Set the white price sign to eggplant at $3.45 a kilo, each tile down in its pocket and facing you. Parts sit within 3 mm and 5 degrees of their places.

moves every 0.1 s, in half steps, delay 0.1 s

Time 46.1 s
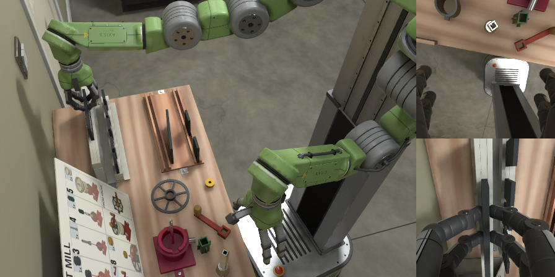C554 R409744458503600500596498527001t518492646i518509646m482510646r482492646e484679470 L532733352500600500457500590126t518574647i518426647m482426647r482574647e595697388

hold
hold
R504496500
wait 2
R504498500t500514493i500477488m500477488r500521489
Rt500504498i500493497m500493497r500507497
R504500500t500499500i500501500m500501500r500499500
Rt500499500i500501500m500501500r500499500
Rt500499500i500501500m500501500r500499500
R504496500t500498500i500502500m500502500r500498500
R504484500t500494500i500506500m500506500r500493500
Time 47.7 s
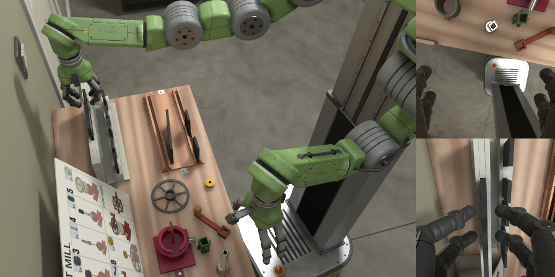C554 R410738459502600500596498527028t518477647i518522647m482523647r482478647e486679470 L532733352500600500457500590126t518574647i518426647m482426647r482574647e595697388

R586484530
R600496535
R599498537
R594500536
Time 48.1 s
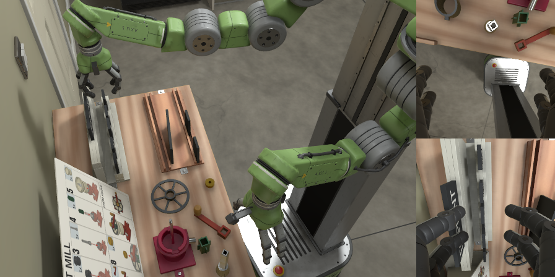C554 R426734465502600500596498527048t518468647i518532647m482532647r482469647e500688474 L532733352500600500457500590126t518574647i518426647m482426647r482574647e595697388

R587502532
R569502524
R546500516
R523500508
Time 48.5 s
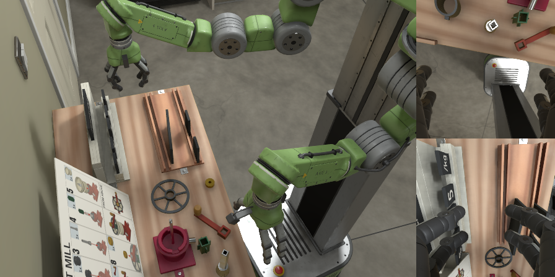C554 R445733472502600500596498527048t518468647i518532647m482532647r482468647e518694478 L532733352500600500457500590126t518574647i518426647m482426647r482574647e595697387

hold
hold
hold
hold
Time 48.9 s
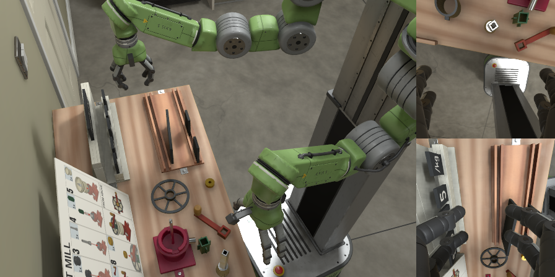C554 R446734473503600500596497527048t518468647i518532647m482532647r482468647e518694478 L532733352500600500457500590126t518574647i518426647m482426647r482574647e595697387

hold
hold
hold
hold
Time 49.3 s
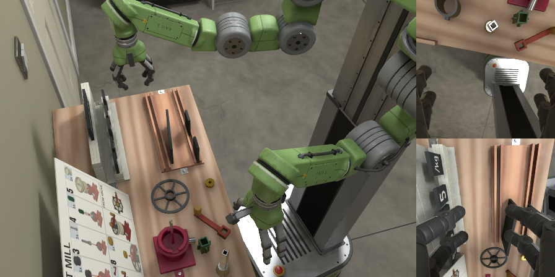C554 R446734473503600500596497527048t518468647i518532647m482532647r482468647e518693478 L532733352500600500457500590126t518574647i518426647m482426647r482574647e595697388

hold
hold
hold
hold
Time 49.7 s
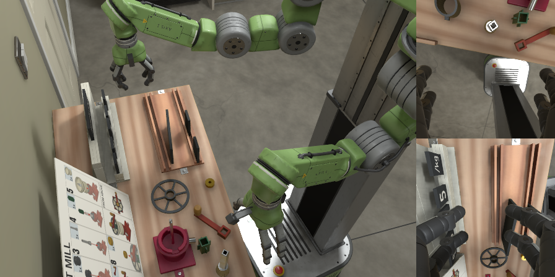C554 R446734473503600500596497527048t518468647i518532647m482532647r482468647e518693478 L532733352500600500457500590126t518574647i518426647m482426647r482574647e595697388

hold
hold
hold
hold
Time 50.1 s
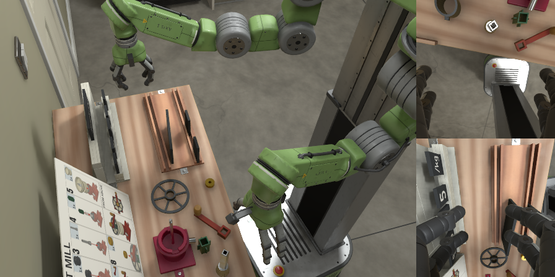C554 R446734473503600500596497527048t518468647i518532647m482532647r482468647e518693478 L532733352500600500457500590126t518574647i518426647m482426647r482574647e595697388

done
